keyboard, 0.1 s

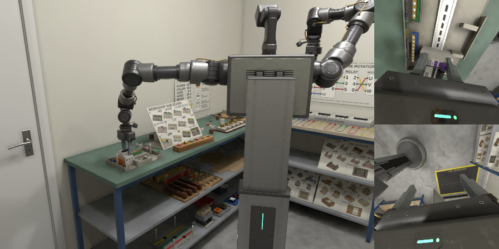R 695 104 1626, 0 100 0, 61 0 79, 110. L -350 558 1539, 0 100 -1, 75 -1 -66, 44. Base. Camera 635, 0 25 97, 100 1 0

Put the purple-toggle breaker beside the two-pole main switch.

L> d1 f5 x10
